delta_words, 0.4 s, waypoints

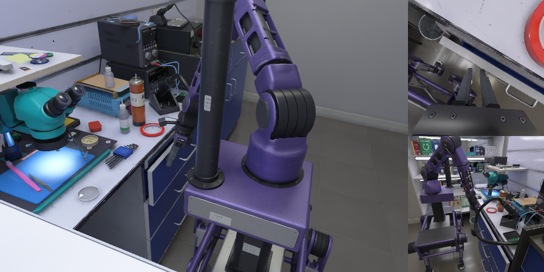R -91 652 857, -34 94 -3, -7 1 100, 18. Camera 1333, 3 53 85, 100 -6 0

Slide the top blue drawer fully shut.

R left 25 away 8 cw 3 tipleft 1 open 1
